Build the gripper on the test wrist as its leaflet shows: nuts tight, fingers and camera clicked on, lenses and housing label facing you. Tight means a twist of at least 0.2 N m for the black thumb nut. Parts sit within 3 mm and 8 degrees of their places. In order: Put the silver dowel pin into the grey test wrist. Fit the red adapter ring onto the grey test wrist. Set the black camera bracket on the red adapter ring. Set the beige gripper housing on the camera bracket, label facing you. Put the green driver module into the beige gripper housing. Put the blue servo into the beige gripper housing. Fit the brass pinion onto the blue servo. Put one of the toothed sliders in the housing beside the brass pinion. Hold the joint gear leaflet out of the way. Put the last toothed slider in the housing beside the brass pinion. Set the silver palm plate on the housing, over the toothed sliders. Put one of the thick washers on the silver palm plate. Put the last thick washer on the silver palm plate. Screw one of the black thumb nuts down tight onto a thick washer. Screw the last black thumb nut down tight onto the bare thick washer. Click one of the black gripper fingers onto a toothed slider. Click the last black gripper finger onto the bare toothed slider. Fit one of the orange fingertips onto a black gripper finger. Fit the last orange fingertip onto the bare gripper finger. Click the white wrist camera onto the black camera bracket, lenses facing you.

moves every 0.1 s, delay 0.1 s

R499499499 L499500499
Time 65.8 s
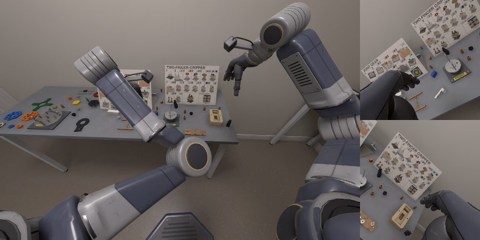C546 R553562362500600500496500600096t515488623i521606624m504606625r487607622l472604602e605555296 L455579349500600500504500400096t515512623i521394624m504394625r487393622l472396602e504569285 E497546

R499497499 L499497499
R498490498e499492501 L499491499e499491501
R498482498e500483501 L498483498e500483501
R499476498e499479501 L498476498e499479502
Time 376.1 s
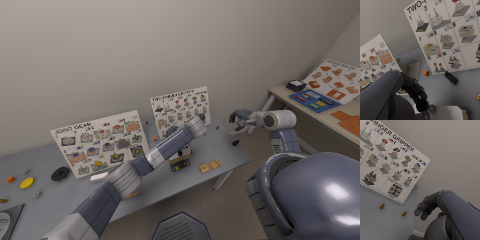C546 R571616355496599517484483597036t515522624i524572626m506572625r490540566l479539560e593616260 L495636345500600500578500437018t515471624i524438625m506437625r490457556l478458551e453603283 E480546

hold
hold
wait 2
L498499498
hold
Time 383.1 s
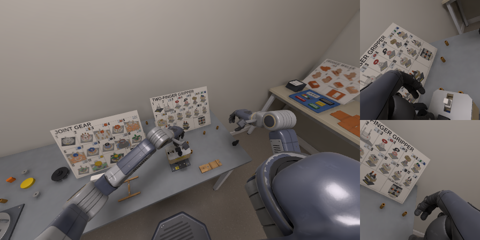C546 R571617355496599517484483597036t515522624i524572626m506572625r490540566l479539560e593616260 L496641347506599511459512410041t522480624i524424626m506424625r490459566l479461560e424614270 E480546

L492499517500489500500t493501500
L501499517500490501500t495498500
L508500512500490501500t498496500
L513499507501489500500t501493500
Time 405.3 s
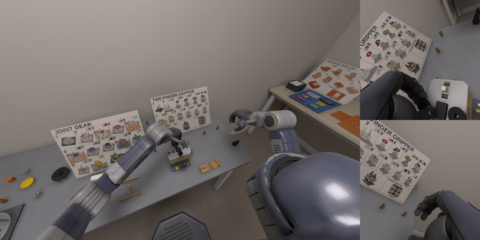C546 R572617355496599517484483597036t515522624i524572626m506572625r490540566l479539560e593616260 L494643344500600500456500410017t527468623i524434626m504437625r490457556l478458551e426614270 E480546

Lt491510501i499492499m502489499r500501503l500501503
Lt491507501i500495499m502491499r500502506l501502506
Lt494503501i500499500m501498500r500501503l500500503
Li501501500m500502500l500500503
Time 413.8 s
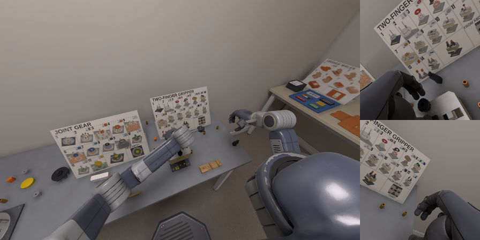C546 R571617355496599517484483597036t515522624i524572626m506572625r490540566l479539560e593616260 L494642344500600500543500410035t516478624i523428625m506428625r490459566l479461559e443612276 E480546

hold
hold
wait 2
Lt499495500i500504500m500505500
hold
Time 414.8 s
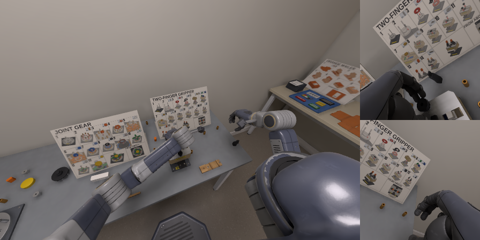C546 R571617355496599517484483597036t515522624i524572626m506572625r490540566l479539560e593616260 L494643344500600500543500410024t515473624i523433625m506434625r490459566l479461559e443612276 E480546

Lt500496500i500504500m500499500
Lt500501500i500499500m500501499
Lt501486496i499505499m500508497r500500499l500499499
Lt503475491i498511496m499515494r500500497l501500498
Lt503474490i498513496l501500497
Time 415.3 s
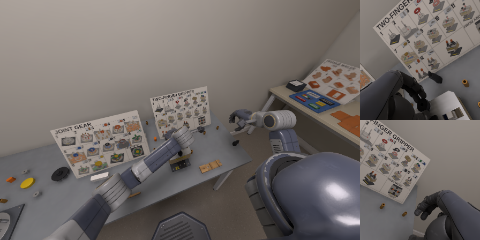C546 R571617355496599517484483597036t515522624i524572626m506572625r490540566l479539560e593616260 L494643344500600500543500410020t515470624i523435625m506435625r490459566l479461559e443612276 E480546

Lt503475490i499513496m499515494r500500497l501500497
Lt502475490m500514494r500500497
Ll500500498
Lr500500497l500500498
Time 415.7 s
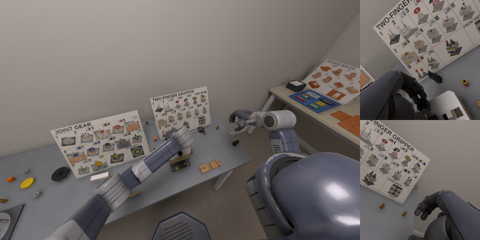C546 R571617355496599517484483597036t515522624i524572626m506572625r490540566l479539560e593616260 L494643344500600500543500410016t515468624i524436625m505437625r490460561l479461555e443612276 E480546

L499499499500510500500
L499499499500529500500r500500497l500499498e476505492
L499499499500531499500t502471488i497514495m500514494l500499498
L500499499500517499500t499468485i497516494m500516493r499499498
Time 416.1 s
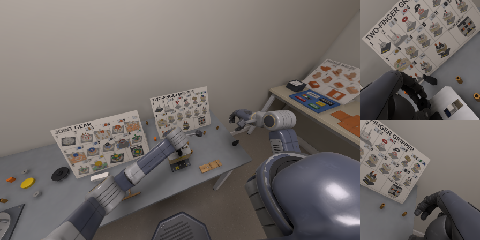C546 R571617355496599517484483597036t515522624i524572626m506572625r490540566l479539560e593616260 L494643344500600500518500402016t520468624i524436625m505438625r491460558l479460553e438613274 E480546

Lt497465483i497518493m500516492l500499499
hold
Lt496465483r500499499l500499499
L500499498500511500500t495465483l500499499
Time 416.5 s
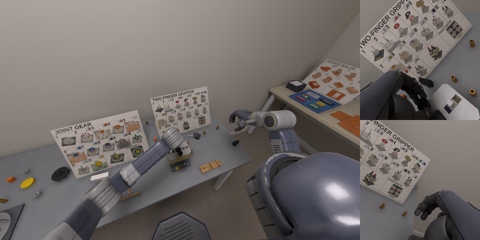C546 R572617355496599517484483597036t515522624i524572626m506572625r490540566l479539560e593616260 L494643344500600500510500400015t521467624i524437625m505439625r490459557l478459552e435614273 E480546

L500499498500529500500
L500499498501531499500t494466483r500499499
L500499498501517499500
Lt491467483m500516492
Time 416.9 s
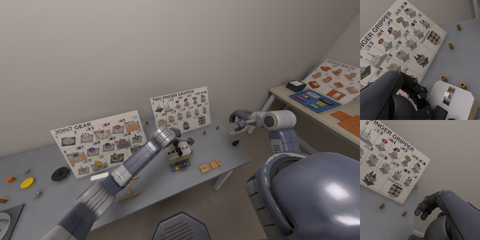C546 R572617355496599517484483597036t515522624i524572626m506572625r490540566l479539560e593616260 L494643344501600500477500403013t523466623i524437625m505439625r490458556l478458551e430615270 E480546

hold
Lt489468484m501517492
L499499499500507500500
L499499499500518500500e488495502
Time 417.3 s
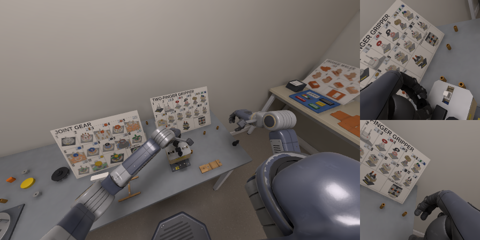C546 R572617355496599517484483597036t515522624i524572626m506572625r490540566l479539560e593616260 L494643344500600500474500403013t523466623i524438625m506438625r490457556l478458551e429615270 E480546

L499499498500519500500t487467483i497516494
L500499498500511500500
L500499497
hold
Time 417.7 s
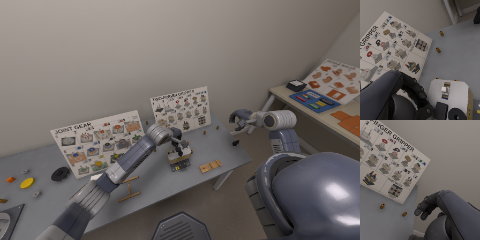C546 R572617355496599517484483597036t515522624i524572626m506572625r490540566l479539560e593616260 L494643345500600500456500410012t526465623i524438625m506439625r490457556l478458551e426613271 E480546

hold
Lt491483494i499508498m500508497
Lt499500500i500500501m500501500
Lt500502500i500499500m500499500
Lt499503500i500498500m500497500
Lt498503500i500497499m501496500
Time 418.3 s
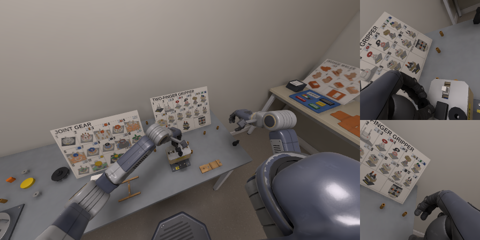C546 R572617355496599517484483597036t515522624i524572626m506572625r490540566l479539560e593616260 L494643345500600501456500410015t528467623i524435626m506438625r490457556l478458551e426613271 E480546

Lt496509501i499493500m501491500r500501502l500501501
Lt492510501i499491500m501491500r500503503l501502505
Lt491508501i500496500r500502506l500501504
Lm500498500r500501504l501502504
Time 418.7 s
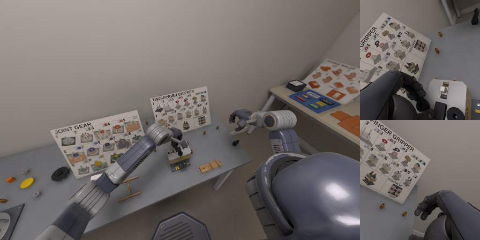C546 R572617355496599517484483597036t515522624i524572626m506572625r490540566l479539560e593616260 L494643344500600500455500411030t524475624i524428625m507430625r490459558l478460552e426613271 E480546

Lt496501500i500502500r500500503l500501504
Lt497500500r500500502l501501504
Lr500500502l500499503
Lr500500502l500500502
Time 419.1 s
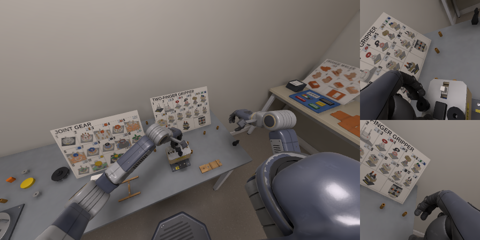C546 R571617355496599517484483597036t515522624i524572626m506572625r490540566l479539560e593616260 L494643344500600500455500411035t516478624i524428625m507428625r490460562l478461558e426613271 E480546

Lr500500502l500500501
Lr500500502
L499496499r500500502
L500491499
L499485501500499500500
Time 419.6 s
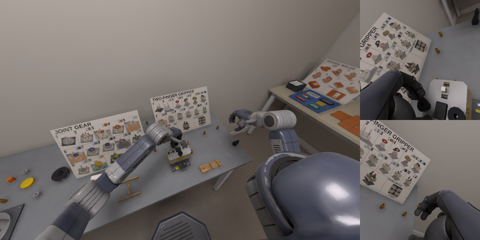C546 R572617355496599517484483597036t515522624i524572626m506572625r490540566l479539560e593616260 L494642344500600500455500411035t515478624i524428625m507428625r490460566l478461560e426613271 E480546

L498480506500498500500
L497478513500497500500
L495480519500496500500
L495484519500496500500
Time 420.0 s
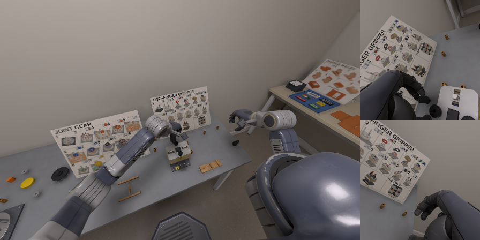C546 R572617355496599517484483597036t515522624i524572626m506572625r490540566l479539560e593616260 L493633349500600500458500409035t515478624i524428625m507428625r490460566l478461560e426609275 E480546

L496489514500497500500
L497493508
hold
hold
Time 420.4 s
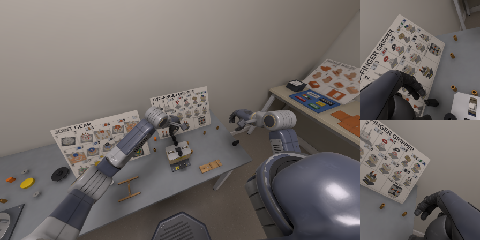C546 R571617355496599517484483597036t515522624i524572626m506572625r490540566l479539560e593616260 L492629355500600500462500408035t515478624i524428625m507428625r490460566l478461560e428605280 E480546

hold
Lt500501500i500498500m500501500
Lt500508501i499490502m499509496
Lt500520502i496478502m498521479
Lt500529499i495471499m499527460
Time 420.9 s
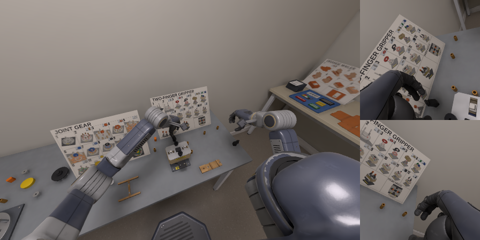C546 R571617355496599517484483597036t515522624i524572626m506572625r490540566l479539560e593616260 L492629355500600500462500408039t515482625i523422627m506433623r490460566l478461560e428605280 E480546

Lt500526497i494477496m501518456
Li495487496m501507472
Lm501502491
Lm500500496
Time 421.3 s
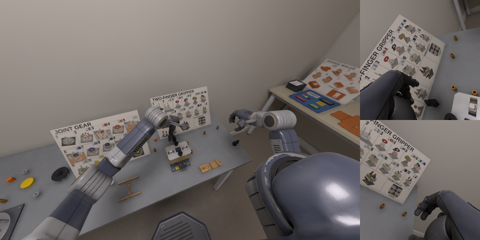C546 R571617355496599517484483597036t515522624i524572626m506572625r490540566l479539560e593616260 L492629355500600500462500408069t515511623i516398625m506456577r490460566l478461560e428605280 E480546

hold
hold
L498505504500498499500t500490502i499504501
L497512510500497499500t500483502i499512501
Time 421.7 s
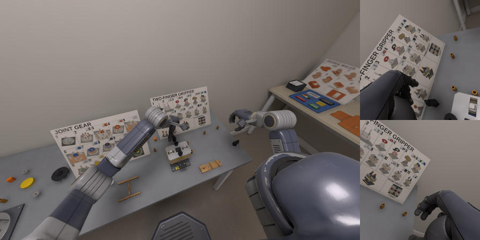C546 R571617355496599517484483597036t515522624i524572626m506572625r490540566l479539560e593616260 L492630355500600500462500408070t515512623i516397625m506456574r490460566l478461560e428605280 E480546

L496520517500497500500t500484501
L494525523500496500500t500488500i500508499
L493528526500494500500t500490500i500507499
L493530527501494500500t500486500i500510500
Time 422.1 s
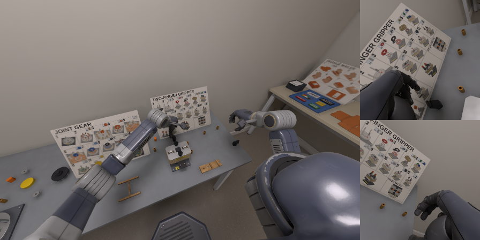C546 R571617355496599517484483597036t515522624i524572626m506572625r490540566l479539560e593616260 L490640364500600499468499405045t515494624i515410626m506456574r490460566l478461560e430605281 E480546

L494529523501495500500t500487500i500512500e512494507
L495527517501496500500t500490500i500512500e511495506
L497521510t500502500i500504500e509498503
L499515503501499500500t501490498i502512498m500500499r500500499l501500499
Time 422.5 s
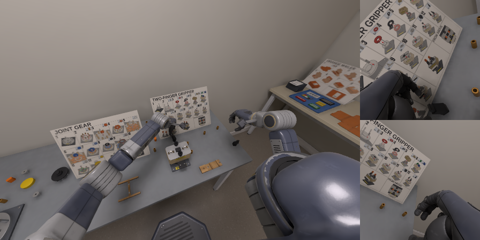C546 R571617355496599517484483597036t515522624i524572626m506572625r490540566l479539560e593616260 L488653373500600499474499403024t515480625i515424626m506456574r490460566l478461560e436602283 E480546

L499507500t500499500i500504500m500500501r500499500l501500500
Lt500497500i500504500m500500501
Lt501487497i501514497m500500499r500500499l500500499
Lt499500500i500501500m500500501r499500500l500500501
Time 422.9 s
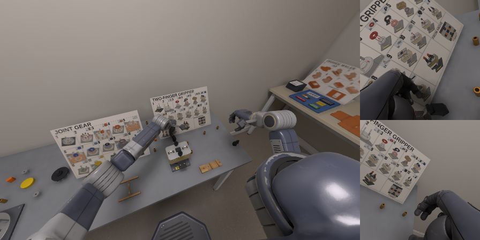C546 R571617355496599517484483597036t515522624i524572626m506572625r490540566l479539560e593616260 L488655374500600499475499403019t515477624i515429625m506456574r490459566l479461559e437603283 E480546

L499501498i499497500m500500501
L499506499t499507502i499492502m500500501r500500501l500500501
L499511499
L499513499
